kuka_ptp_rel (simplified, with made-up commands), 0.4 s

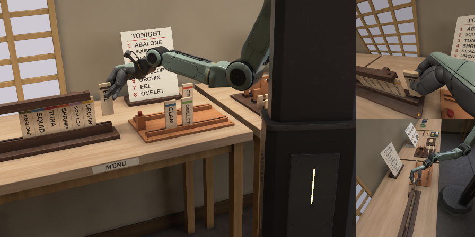R joints -58 20 80 5 -43 48, 413 640 166, -21 64 -74, 93 37 5, 3, tips 20 43 148, 27 65 150, 6 65 150, -16 60 146. Torso joints 826. Camera -1300 333 757, 92 2 -38, 1 -100 -4

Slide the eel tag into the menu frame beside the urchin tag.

PTP_REL {A1 -1.33, A2 0.73, A3 -3.53, A4 -1.41, A5 2.92, A6 1.62}
GRIP(0.0)
